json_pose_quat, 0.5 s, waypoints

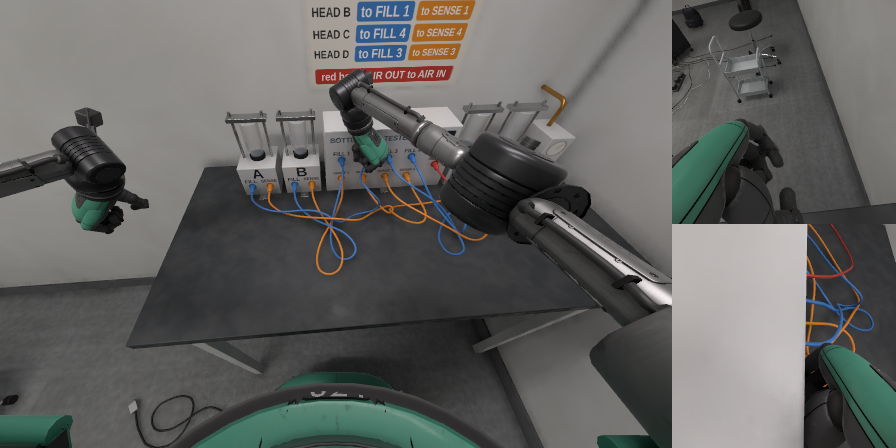R 645 -77 951, 28 25 -93, -26 -91 -33, 0, tips 15 41 106, 20 49 108, 7 45 62, -10 44 56, -22 42 51. L 451 458 968, 41 1 -91, 33 -93 14, 13, tips 17 -27 106, 17 -67 108, 6 -43 74, -10 -41 66, -21 -39 60. Base. Head 0 47. Camera 108 0 1352, 63 0 -78, 0 -100 0
{"right": {"position": [0.645, -0.077, 0.951], "rotation": [0.149, -0.969, 0.154, -0.123], "gripper": 0.000, "thumb": [0.015, 0.041, 0.106], "index": [0.020, 0.049, 0.108], "middle": [0.007, 0.045, 0.062], "ring": [-0.010, 0.044, 0.056], "little": [-0.022, 0.042, 0.051]}, "left": {"position": [0.451, 0.458, 0.968], "rotation": [0.035, 0.962, 0.178, 0.204], "gripper": 0.013, "thumb": [0.017, -0.027, 0.106], "index": [0.017, -0.067, 0.108], "middle": [0.006, -0.043, 0.074], "ring": [-0.010, -0.041, 0.066], "little": [-0.021, -0.039, 0.060]}, "base": [0.000, 0.000, 0.000], "head": [0.001, 0.821]}

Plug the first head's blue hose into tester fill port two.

{"right": {"position": [0.639, -0.079, 0.951], "thumb": [0.019, 0.053, 0.100], "index": [0.022, 0.038, 0.100], "ring": [-0.010, 0.044, 0.055]}, "left": {"little": [-0.021, -0.039, 0.059]}}
